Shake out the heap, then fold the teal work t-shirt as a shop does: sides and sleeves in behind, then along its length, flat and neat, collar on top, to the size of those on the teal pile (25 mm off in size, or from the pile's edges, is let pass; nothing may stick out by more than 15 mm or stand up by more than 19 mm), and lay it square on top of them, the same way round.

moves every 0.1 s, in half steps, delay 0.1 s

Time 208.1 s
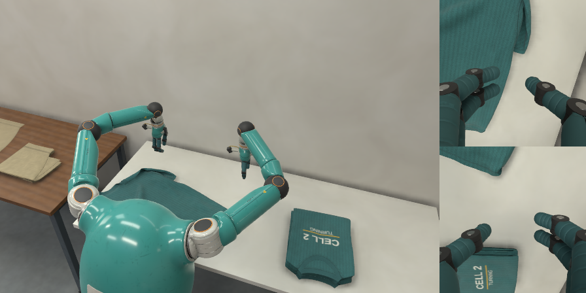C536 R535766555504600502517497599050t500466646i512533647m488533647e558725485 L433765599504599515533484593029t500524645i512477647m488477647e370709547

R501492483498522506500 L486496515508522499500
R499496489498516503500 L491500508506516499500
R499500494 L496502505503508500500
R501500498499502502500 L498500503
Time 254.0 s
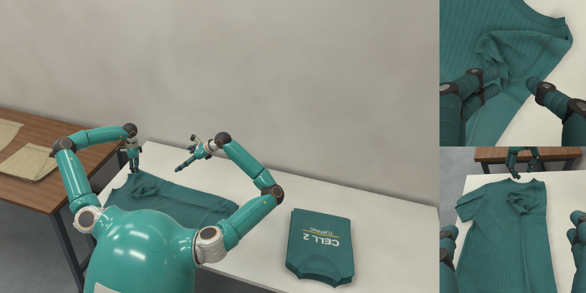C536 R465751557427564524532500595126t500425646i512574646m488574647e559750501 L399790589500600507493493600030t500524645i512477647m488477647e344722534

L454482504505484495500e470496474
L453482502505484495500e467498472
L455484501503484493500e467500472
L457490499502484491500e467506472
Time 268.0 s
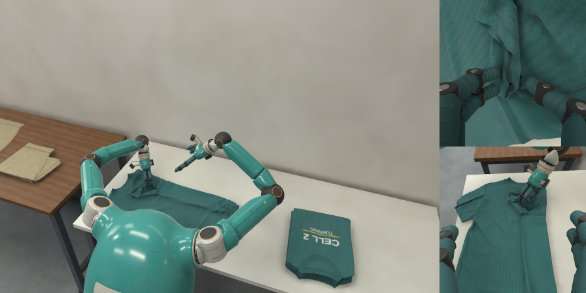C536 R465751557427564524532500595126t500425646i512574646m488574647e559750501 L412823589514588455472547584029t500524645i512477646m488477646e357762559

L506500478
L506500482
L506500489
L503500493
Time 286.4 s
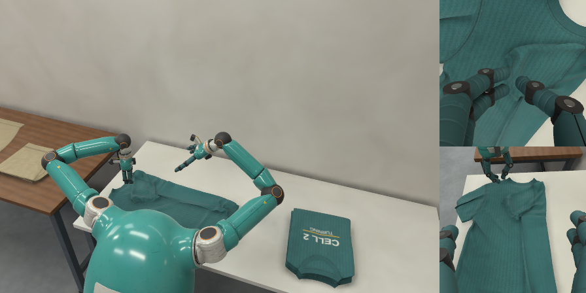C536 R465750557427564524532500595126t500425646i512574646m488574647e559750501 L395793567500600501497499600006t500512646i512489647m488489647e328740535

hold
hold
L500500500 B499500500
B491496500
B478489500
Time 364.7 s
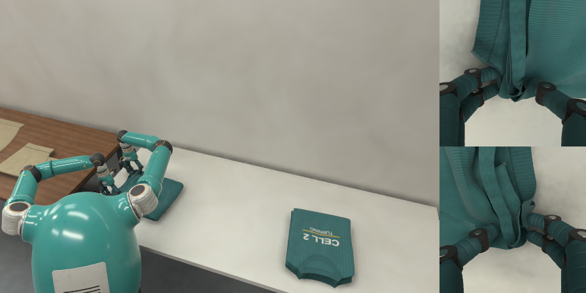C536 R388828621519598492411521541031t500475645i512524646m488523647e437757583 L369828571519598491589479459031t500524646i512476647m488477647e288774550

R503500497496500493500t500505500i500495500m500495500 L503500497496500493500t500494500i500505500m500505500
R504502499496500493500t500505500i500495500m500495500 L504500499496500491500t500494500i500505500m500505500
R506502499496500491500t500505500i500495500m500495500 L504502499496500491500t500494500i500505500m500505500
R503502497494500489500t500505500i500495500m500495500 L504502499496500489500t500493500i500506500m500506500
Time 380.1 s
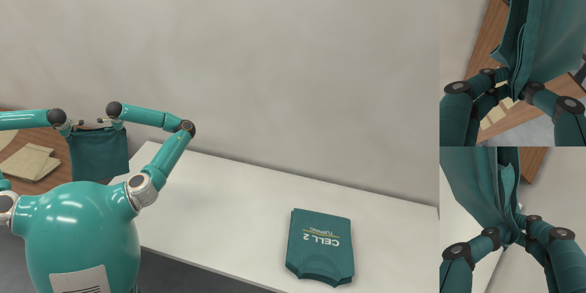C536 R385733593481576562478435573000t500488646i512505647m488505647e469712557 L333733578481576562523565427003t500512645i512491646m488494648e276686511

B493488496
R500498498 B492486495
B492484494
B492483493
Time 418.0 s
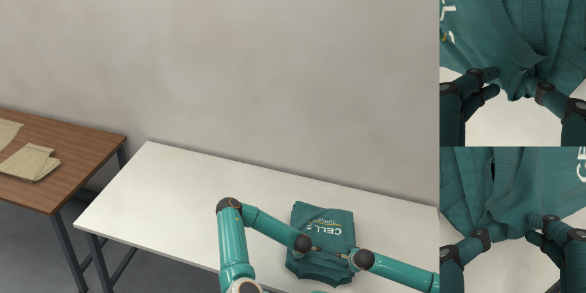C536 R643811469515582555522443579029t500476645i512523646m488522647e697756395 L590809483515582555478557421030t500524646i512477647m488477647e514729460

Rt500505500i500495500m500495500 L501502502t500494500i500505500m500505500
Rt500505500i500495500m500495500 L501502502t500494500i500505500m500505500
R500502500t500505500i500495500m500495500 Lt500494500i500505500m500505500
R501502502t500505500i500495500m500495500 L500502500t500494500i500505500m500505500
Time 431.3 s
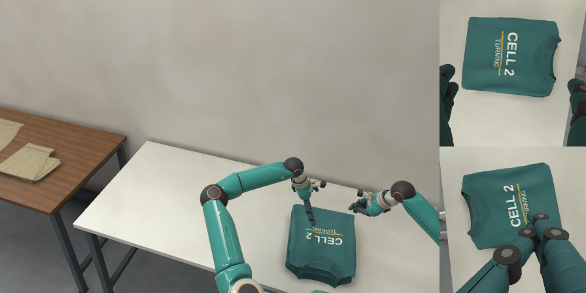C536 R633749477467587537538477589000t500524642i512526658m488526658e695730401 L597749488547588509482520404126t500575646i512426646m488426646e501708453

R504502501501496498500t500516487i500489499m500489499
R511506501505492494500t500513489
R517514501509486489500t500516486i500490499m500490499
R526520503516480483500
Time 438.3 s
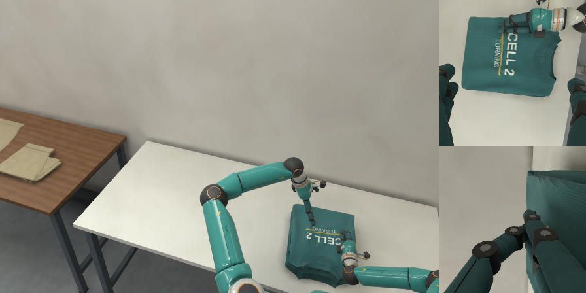C536 R643800498520508598498600492000t500517641i512521658m488521658e685754407 L597749488547588509482520404126t500575646i512426646m488426646e501708453

R498520499498500501500t500515486
R499520498t500516486
R499516498t500518486i500493499m500492499
R499508498498500501500t500520487i500493499m500492499
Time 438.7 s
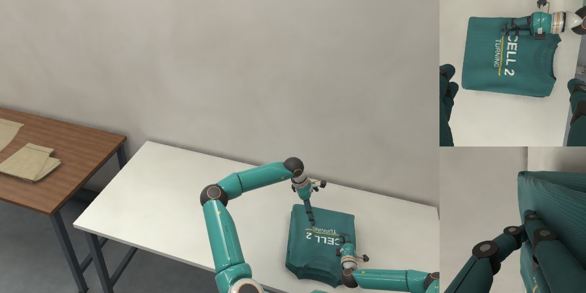C536 R643805498520510598498600491000t500517641i512521657m488521658e684757406 L597749488547588509482520404126t500575646i512426646m488426646e501708453

Rt500520487i500492499m500491499
R500500500t500521486m500489498
Rt500518488i500490499m500486498
Rt500518488m500484497
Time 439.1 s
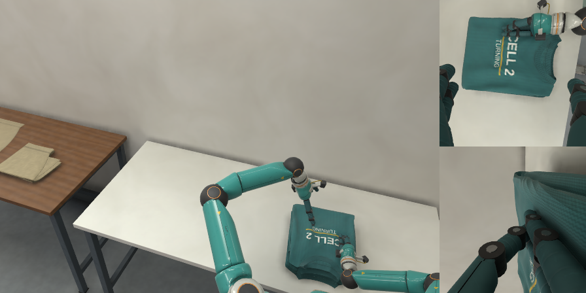C536 R643806498520511597497599490000t500520642i512522658m488522658e684757406 L597749488547588509482520404126t500575646i512426646m488426646e501708453

Rt500516489
Rt500517487m500480496
R500494500t500518486m500482496
R500488500t500517487m500481496
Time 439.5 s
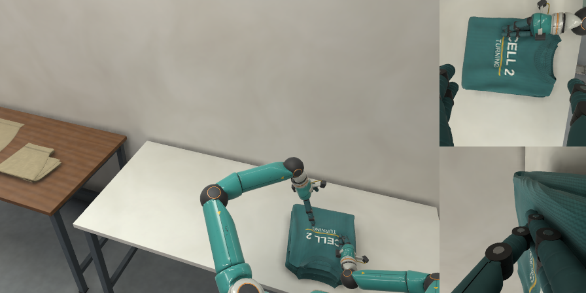C536 R643806498520511597497599490000t500522642i512524658m488522657e684757406 L597749488547588509482520404126t500575646i512426646m488426646e501708453

R501480502m500481496e502482506
R501474502t500517488i500487498m500488498
R500470500m500491499
R501470502t500516489i500488498m500492499
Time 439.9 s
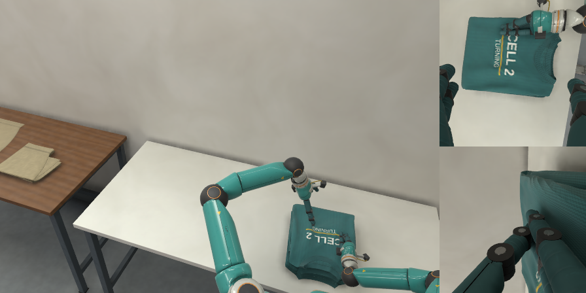C536 R643802498520511597497599490000t500523642i512524658m488521657e685754407 L597749488547588509482520404126t500575646i512426646m488426646e501708453

R501472502t500514490i500487498m500491499
R501474502t500512491
R501478502m500490499
R500484500t500511491
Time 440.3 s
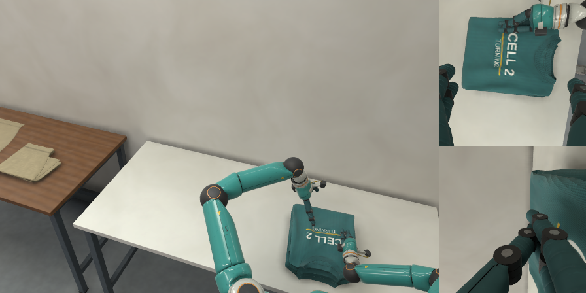C536 R643796498520511597497599490000t500525641i512525658m488525658e687750407 L597749487547588509482520404126t500575646i512426646m488426646e501708453

R500492500t500512490
Rt500512489i500487499m500490499
Rt500514488m500491499
Rt500513488i500487499
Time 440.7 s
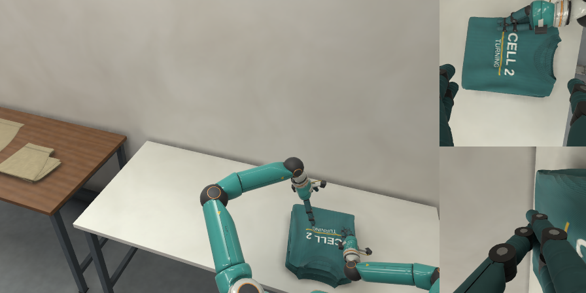C536 R643794498520511597497599490000t500524641i512525658m488525658e687749407 L597749488547588509482520404126t500575646i512426646m488426646e501708453

R501500502t500514487i500489499
R503500511i500489499
R507500523500502500500t500514486m500493500
R509500537t500516485
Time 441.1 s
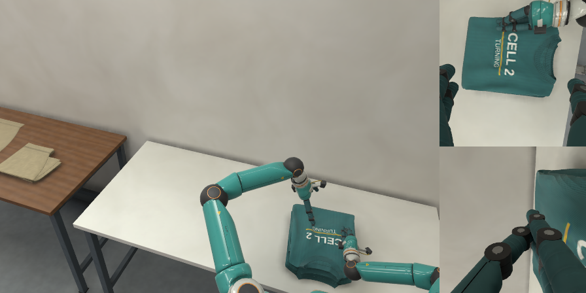C536 R643794499520511597497599490000t500523641i512525658m488524658e687749407 L597749487547588509482520404126t500575646i512426646m488426646e501708453

R511500545498502501500t500514487
R512500547498502501500
R511500543498502501500i500490499
R508502539498502501500t500514488
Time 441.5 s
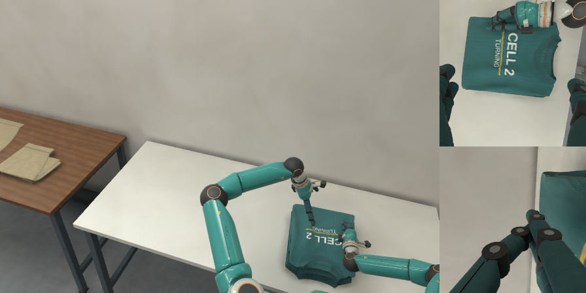C536 R646794508522511597497599489000t500523641i512525658m488525658e684749409 L597749488547588509482520404126t500575646i512426646m488426646e501708453

R509500537498502501500
R508500533498502501500e481494514
R507502529498502501500
R505504524498502499500t500513490i500490498m500494499
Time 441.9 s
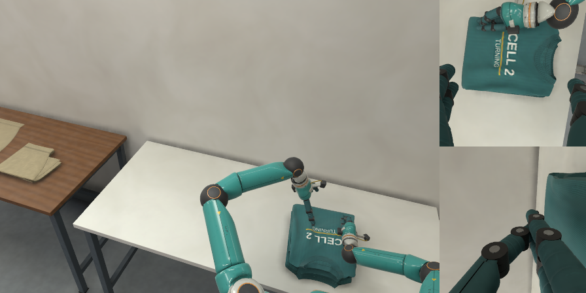C536 R648794516523513596496599488000t500522641i512525658m488524658e680749412 L597749488547588509482520404126t500575646i512426646m488426646e501708453

R504502520498502501500i500491498
R503502516498502501500t500513490i500490498
R501508510i500490497m500495500
R500518508t500515488
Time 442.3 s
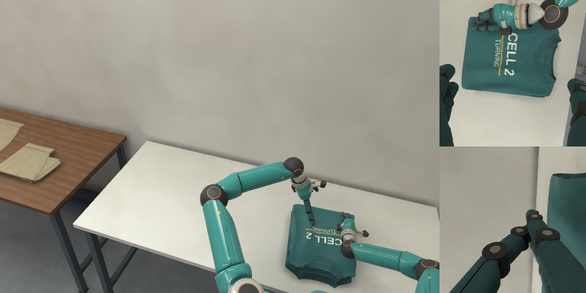C536 R649794521525514596496599487000t500522641i512524658m488523657e677750414 L597749487547588509482520404126t500575646i512426646m488426646e501708453

R500528506t500511491i500493497m500495500
R501536504t500511490i500496499m500492499
R501542504t500509492i500494499
R501538502t500512489i500495500
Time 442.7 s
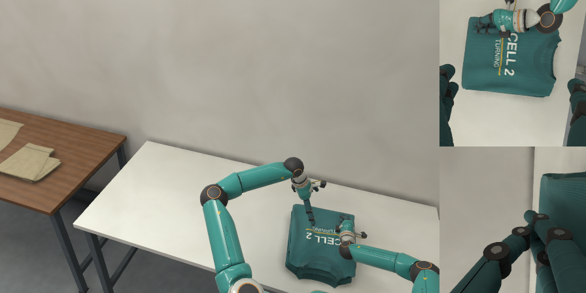C536 R649800522525514596496599486000t500523640i512522656m488526658e674754414 L597749488547588509482520404126t500575646i512426646m488426646e501708453

R498528501t500511491i500496500m500490499
R500514500t500514489i500495500m500489499
Rt500513490m500488499
Rt500515490i500493499m500488499
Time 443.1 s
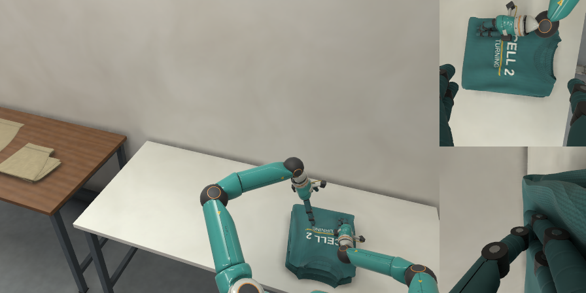C536 R649806523525514596496599487000t500522641i512522657m488525658e672758414 L597749488547588509482520404126t500575646i512426646m488426646e501708453

Rt500513491i500491499m500487498
R500498500t500515490i500489499m500486498
R498488501i500487498m500485498
R498474501t500515488i500487498m500484498
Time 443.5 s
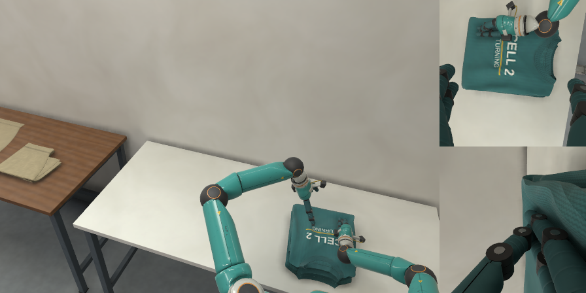C536 R649806523525514596496599486000t500524641i512523657m488524658e672758414 L597749488547588509482520404126t500575646i512426646m488426646e501708453

R498458501t500514490i500491499m500485498
R494448502t500514489i500492499m500487498
R490456503t500515489i500492499
R489468505t500514490m500486498
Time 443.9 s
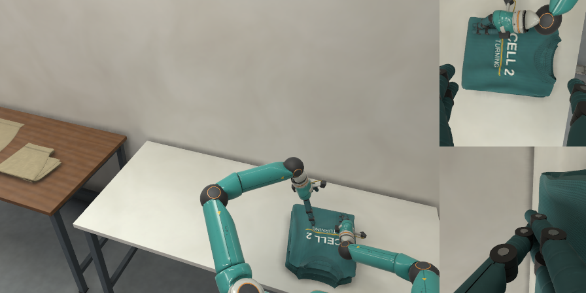C536 R648798523525514596496599486000t500524642i512523657m488525658e674753414 L597749487547588509482520404126t500575646i512426646m488426646e501708453

R485486507i500492500m500486497
R476496509t500512491m500486497
R466500512t500511492i500493500m500486496e469500516
R458500513m500487496
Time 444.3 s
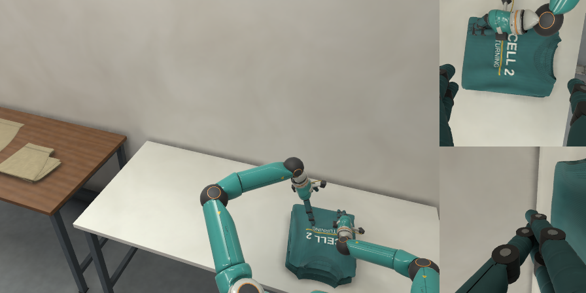C536 R645794524525514596496599486000t500524642i512524658m488525658e672751416 L597749488547588509482520404126t500575646i512426646m488426646e501708453

R451500517t500512492i500490499m500490496
R445502519i500488499m500493497
R443500519t500510493
R441500520t500508494m500493499
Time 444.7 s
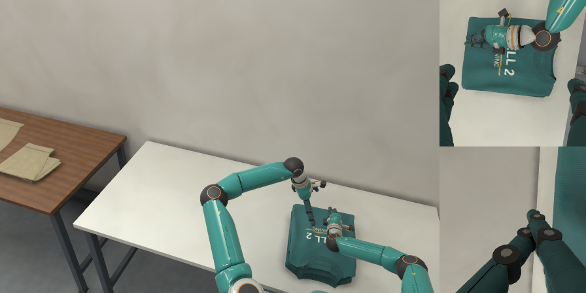C536 R634794528525514596496599487000t500525641i512526658m488521655e663752420 L597749487547588509482520404126t500575646i512426646m488426646e501708453

R441500520i500489498
R443500519m500493500
R449500517i500491498m500493500
R454502514t500510493i500494499m500493500
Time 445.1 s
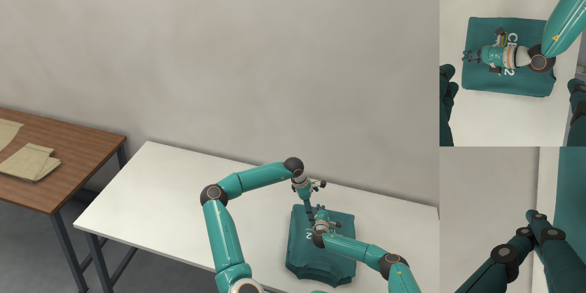C536 R621794532525514596496599487000t500525641i512524657m488522656e650755422 L597749488547588509482520404126t500575646i512426646m488426646e501708453

R464502511
R473502508i500494500m500494500
R481510508t500508494i500494500
R487524506t500508495i500494500m500494500
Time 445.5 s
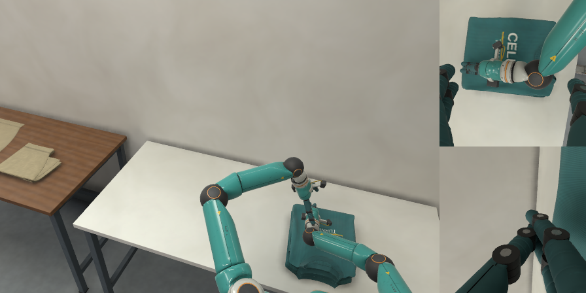C536 R613794535525514596496599487000t500525641i512525657m488524657e641756423 L597749488547588509482520404126t500575646i512426646m488426646e501708453

R490540503t500508494i500495500m500494500
R494550502t500508494i500494500m500495500
R496548501
R498536499t500510493i500491499m500490499
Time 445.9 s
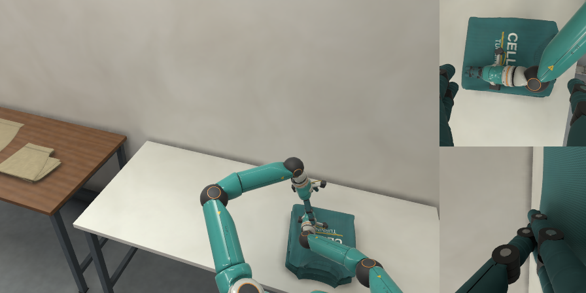C536 R611801536525514596496599487000t500525642i512527658m488526658e633762421 L597749488547588509482520404126t500575646i512426646m488426646e501708453

R499518498t500512491i500491499m500487499
R500506500498502501500m500489499
Ri500491499m500487499
R500500500500500500500t500513491i500488499m500484498
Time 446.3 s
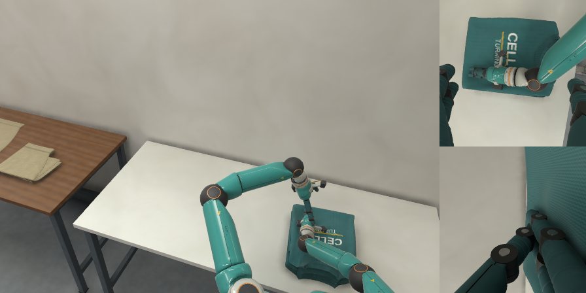C536 R611806535525514596496599487000t500524642i512525658m488525658e628765419 L597749487547588509482520404126t500575646i512426646m488426646e501708453

Ri500486498m500482497
Ri500484498m500487498
Rt500512491i500487498m500489498
Ri500490499m500492499
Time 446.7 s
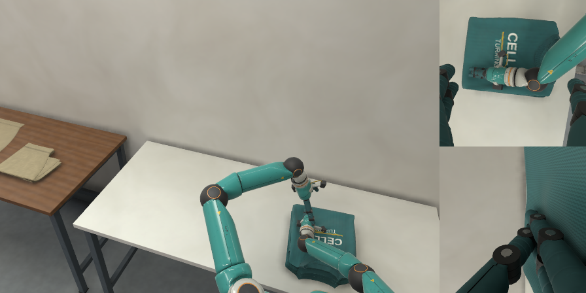C536 R611806535525514596496599487000t500524642i512524658m488523658e628765419 L597749488547588509482520404126t500575646i512426646m488426646e501708453

R500492500m500490499
R500478500t500513491m500487498
R500462500t500514490i500487498m500488498
R499450496i500487498m500490499e536460516
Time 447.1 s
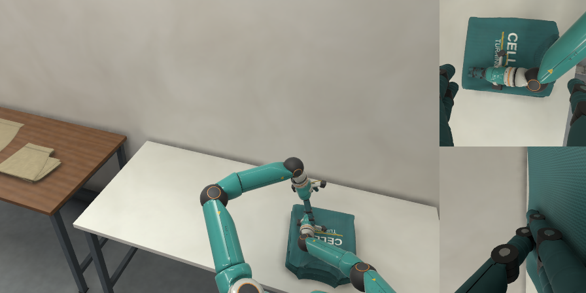C536 R611804535525514596496599487000t500524642i512525658m488523658e630764420 L597749488547588509482520404126t500575646i512426646m488426646e501708453

R498454494t500512491i500488498m500492499e533462513
R498464492i500491499
R494482487
R494490481502500499500t500512492m500491498
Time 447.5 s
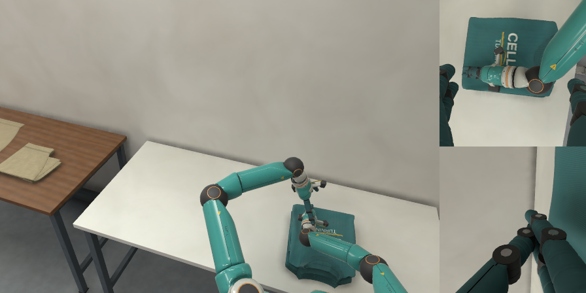C536 R610795534525514596496599486000t500525641i512523657m488524658e637757423 L597749487547588509482520404126t500575646i512426646m488426646e501708453

R493498469t500513491i500491499
R491500457502500499500t500511491m500491499
R488500447502500499500t500510492i500491499
R487500441502500499500i500492498
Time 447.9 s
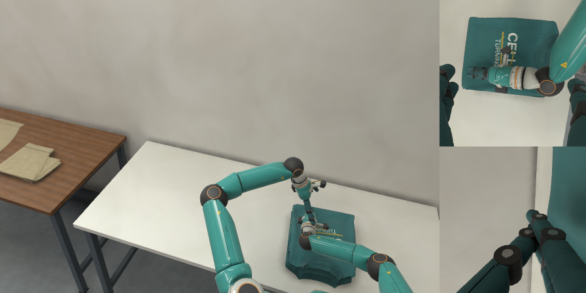C536 R609794528525513596496599487000t500525641i512525658m488523657e643755423 L597749488547588509482520404126t500575646i512426646m488426646e501708453

R487500441t500512490m500491499
R488500445502500499500i500492499m500492500
R491500455t500512489
R494500466504502499500t500512490i500492500m500493500
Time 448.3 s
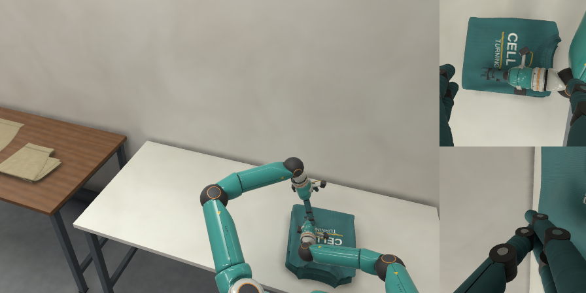C536 R606794515525512596497599488000t500525641i512523657m488524658e650755422 L597749487547588509482520404126t500575646i512426646m488426646e501708453

R495506476t500512491i500493500
R495518485t500512490m500491499e496506499
R498532492t500512491i500492499m500489498
R499546496t500512491i500490499m500489497
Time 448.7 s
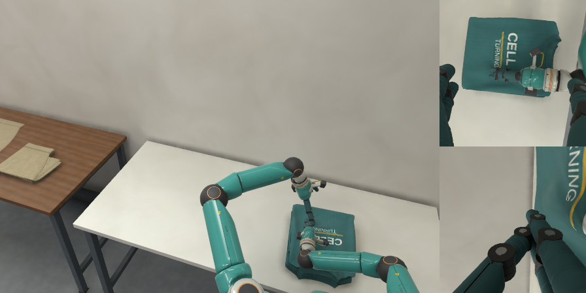C536 R605795509525510596497599490000t500524642i512525658m488525658e651757422 L597749488547588509482520404126t500575646i512426646m488426646e501708453

R499550496m500489497
R499540498t500512492i500493499m500491497
R500524500t500512492m500492497
R500510500t500512491i500491499m500488497
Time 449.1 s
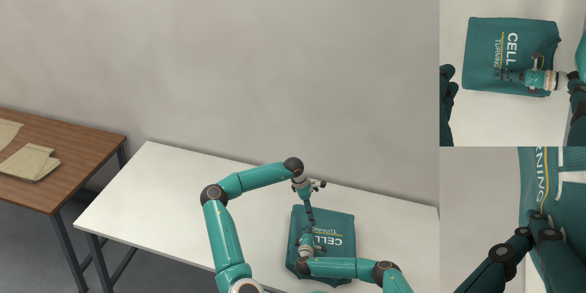C536 R605805508525510596497599490000t500525641i512524658m488521656e648762420 L597749488547588509482520404126t500575646i512426646m488426646e501708453

Rt500510493i500492499m500491499
Rt500511492i500490499m500490499
R500500500t500510492i500487499m500488499
Ri500485498m500485497
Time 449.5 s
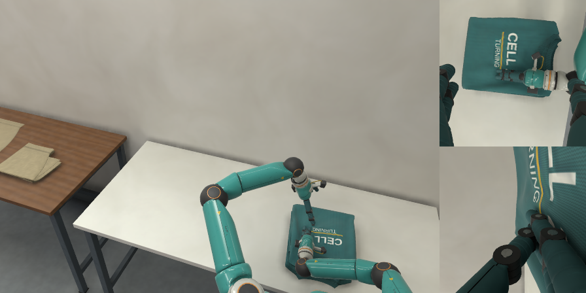C536 R605806508525510596497599490000t500525641i512524658m488521656e647763420 L597749488547588509482520404126t500575646i512426646m488426646e501708453

R500490500t500511492i500481497m500489499
R500474500t500514490m500489498
R502458499i500486498
R503444497t500514490i500487498m500491499
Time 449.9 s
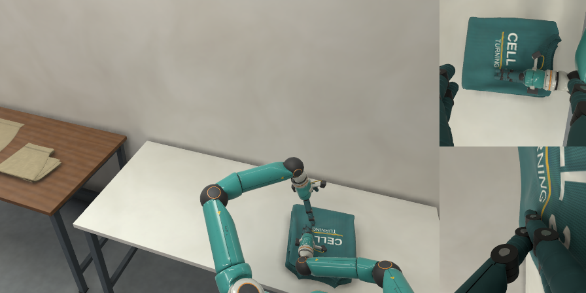C536 R604802508525510596497599490000t500523642i512522658m488519657e648762420 L597749488547588509482520404126t500575646i512426646m488426646e501708453

R503444497499500502500m500490499
R507452496500500508500t500513491i500487498m500491499
R515464493499502517500i500488497m500490499
R524470491498504528500t500512491i500488497m500491499e538482495
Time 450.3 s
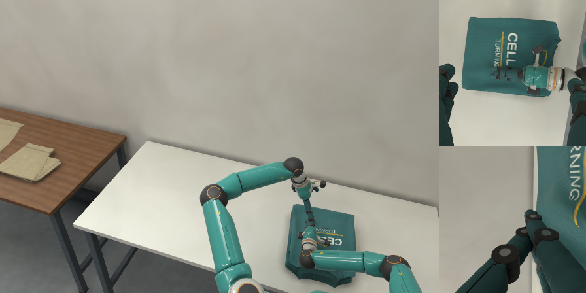C536 R606792507525512596493599490000t500523642i512523658m488521657e653755421 L597749488547588509482520404126t500575646i512426646m488426646e501708453

R535474485498504534500t500512492i500488496m500492499e551484489
R545478482498504536500m500492499
R554482479496504537500t500512492i500490495m500492498
R558484478498504536500t500510492i500495497m500491498
